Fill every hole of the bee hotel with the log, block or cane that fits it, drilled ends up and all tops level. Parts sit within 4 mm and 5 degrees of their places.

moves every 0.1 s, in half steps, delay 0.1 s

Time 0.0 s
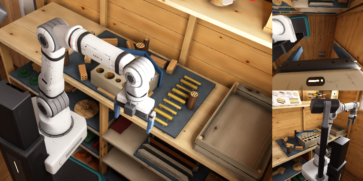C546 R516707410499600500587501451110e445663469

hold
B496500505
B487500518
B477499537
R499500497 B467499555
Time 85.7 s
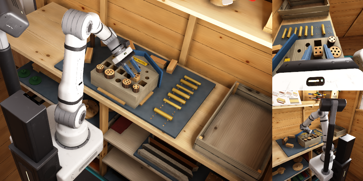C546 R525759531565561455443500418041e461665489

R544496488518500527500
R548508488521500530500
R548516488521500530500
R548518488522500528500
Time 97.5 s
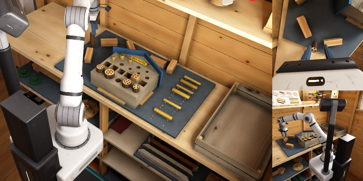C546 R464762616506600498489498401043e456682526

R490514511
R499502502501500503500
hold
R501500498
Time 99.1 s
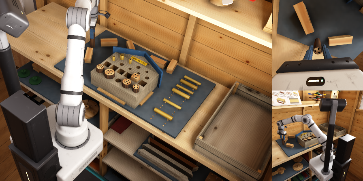C546 R461773620500600499491499400027e456686531

hold
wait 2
R504466487500496500500
R512436470500490500500
R523426449500484500500
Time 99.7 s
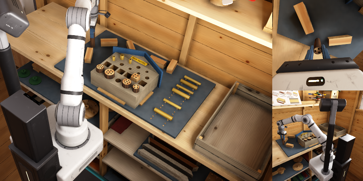C546 R462770619500600499492499400026e456685529

R531438433500478500500
R537450420500474500500
R539458410500472500500
R541462407498470499500
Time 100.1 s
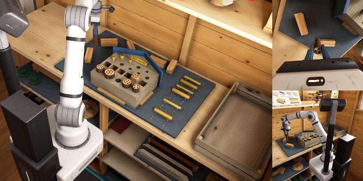C546 R468756605500600500508500400026e458675515

R541464407498468499500
R541464407498468499500
R542466405498470499500
R542470405498470499500
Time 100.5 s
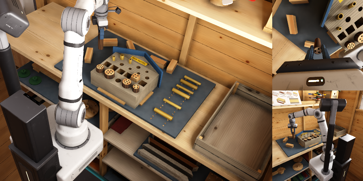C546 R477748585500600500531500405026e459666496

R542472405498468499500
R543476403498468499500
R543478403498468499500
R543478403500468500500
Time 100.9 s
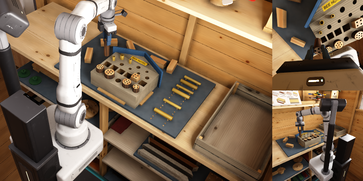C546 R486742564500600499552499415026e457662477

R543478403500468500500
R546488402498468499500
R545500404498470499500
R539512416498474499500
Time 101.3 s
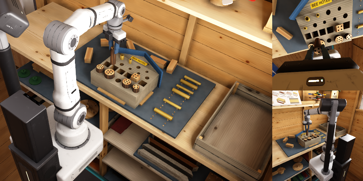C546 R494738545500600500569500428026e451661462

R531522433498478499500
R518538464498486499500
R508546488
R503532499
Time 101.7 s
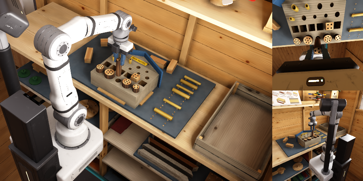C546 R502743528500600500582500442026e446662457

hold
R498500499
hold
R499502502
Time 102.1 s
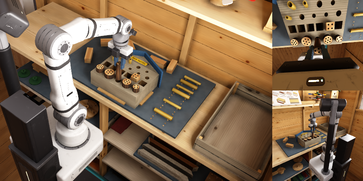C546 R502747528500600499582500442026e447662458

R500510500
R500518500
R500520500
R500516500
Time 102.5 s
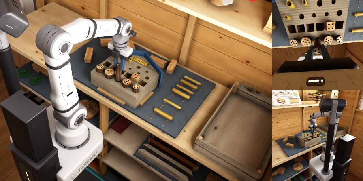C546 R502749528500600499582500442026e447662458

R500510500
hold
hold
hold
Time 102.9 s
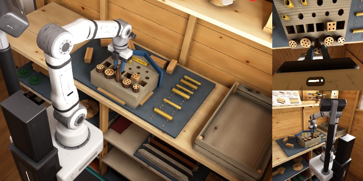C546 R502752528500600499582500442026e448662459

R500524500
R500552500
R502568501
R500566500
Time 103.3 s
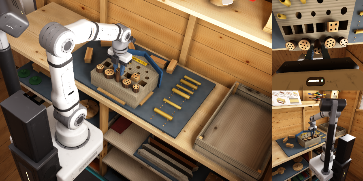C546 R502759528500600499582500442026e449662461

R500552500
R500534500
R500516500
hold
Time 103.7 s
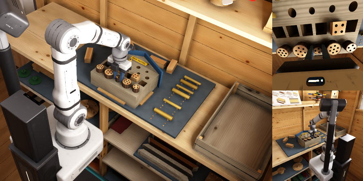C546 R502769528500600499582500442026e453661465

hold
R500500500500500500510
R500500500500500500509
hold
hold
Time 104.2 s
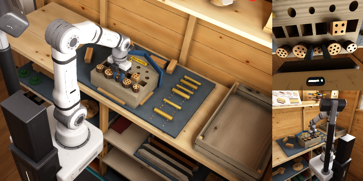C546 R502769528500600499582500442034e453661465

R500482500
R500452500
R492440512497498501500
R480454532492494503500
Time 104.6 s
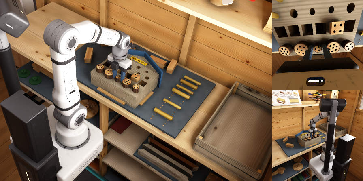C546 R502765528500600499582500442035e451661463

R467474558487488505514
R458488577481484506500
R451496587479482507500
R447504590478482509500
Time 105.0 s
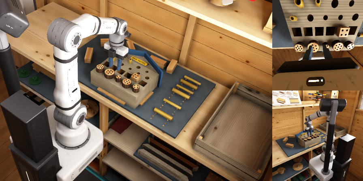C546 R495758539498599490586497449039e455662470

R447512590480482508500
R448518588480482508500
R450522589480482508500
R450524589480482508500
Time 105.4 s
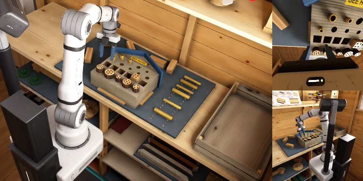C546 R484760559495596473593494463049e461666493

R451526587480482508500
R452528585480484508500
R452532585480484508500
R452534585480482508500
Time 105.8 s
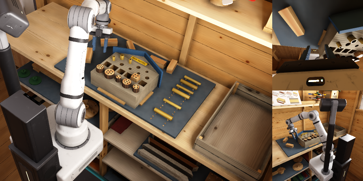C546 R473765578494590457597495476049e462677518

R453534582480482508500
R455536578483484507500
R463538567486488506500
R475538548489490504500
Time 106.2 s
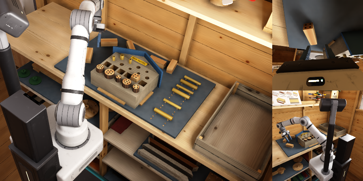C546 R463773596496583444599498490049e458696540

R485528526495494502500
R493512510
hold
hold
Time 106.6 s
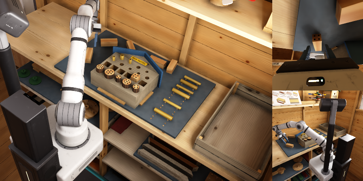C546 R459779603497579439600499495049e456707549

hold
R500516500
R500534500
R500542500499500502500
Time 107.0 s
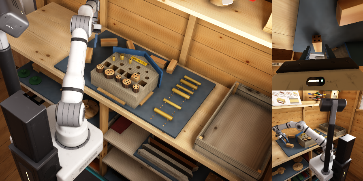C546 R459780603497580439600499494049e456708549

R500538500499500502493
R501528498500500500500
R500516500
R500506500
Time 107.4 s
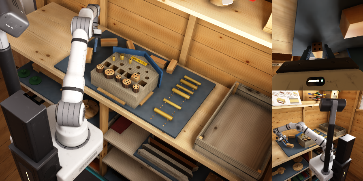C546 R459789603497579439600500495043e457710551

hold
hold
R500498500500500500460
R500498500500500500460
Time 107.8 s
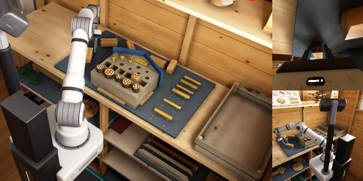C546 R459790603497579439600500495038e457711551

R500500500500500500466
hold
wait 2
R510466489505496503500
R519432478511494505500
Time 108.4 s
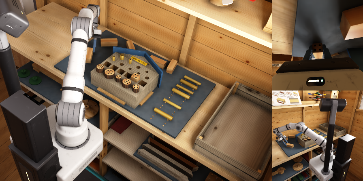C546 R459789603497579439600500495033e457711551

R530414466518492509500
R539416461522488511500
R543416457523486511500
R545416453523486511500
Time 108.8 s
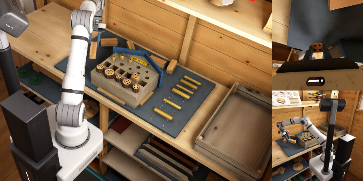C546 R466771596495587451600507503033e460694538

R545418453525486512500
R547422454527486513500
R550432449527486513500
R553444446529484514500
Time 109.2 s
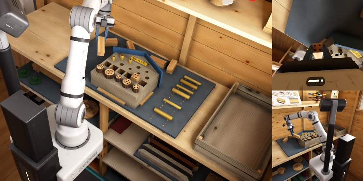C546 R477754586490595469598515516033e463677518

R553454446531484515500
R553462446531484513500
R553472446530484512500
R552480443529482514500
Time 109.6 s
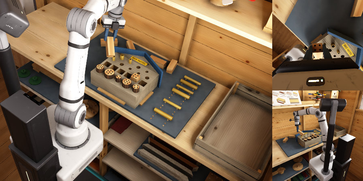C546 R488744574482598490593520532033e465667497

R552484443529482514500
R551484445531484515500
R551484445531484515500
R554484444529484514500
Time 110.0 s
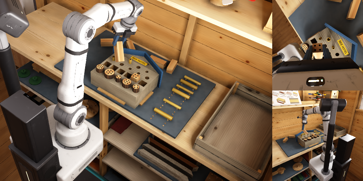C546 R498741563472596507586522546033e464664483

R552484443529482514500
R551484445531482513500
R552484443531484513500
R552484443529484514500
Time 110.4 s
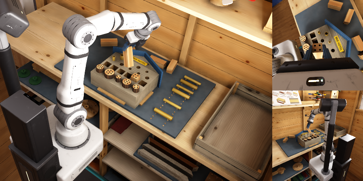C546 R512737549458587527576517563033e465663476

R552486443529482514500
R550488442531482515500
R551496440531484515500
R550506442529484514500
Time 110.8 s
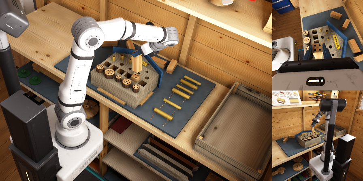C546 R523734536445573540566509575033e473664475

R544518450525486512500
R532528462520488510500
R517542479511492505500
R505550494
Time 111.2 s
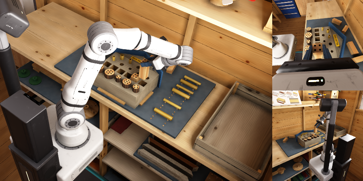C546 R532739526435560546558501581033e485667475

R500534500
hold
hold
hold
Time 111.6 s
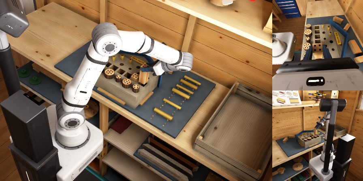C546 R532745526434560546557501582033e489669475

R498510499
R498520499
R498520499
R500516500
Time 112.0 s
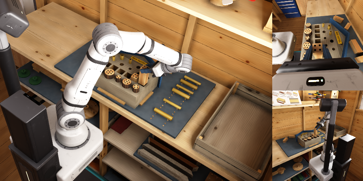C546 R532748526434560546557501582033e490669476

R500508500
R500502500
hold
hold
R500526500
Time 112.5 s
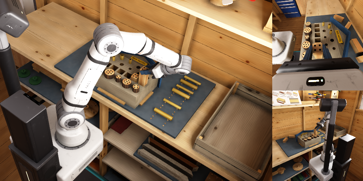C546 R531749526434560546557501582033e491670476

R500552500
R500566500500502500500
R500568500
R500552500
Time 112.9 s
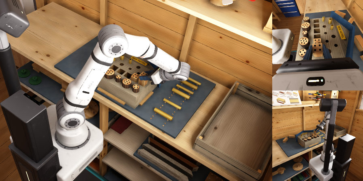C546 R531759526434560546558501582033e495672477

R500534500
R498516499
hold
hold
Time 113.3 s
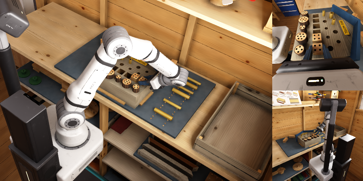C546 R531767526435560546558501581033e499674478

hold
hold
R500500500500500500510
R500500500500500500508
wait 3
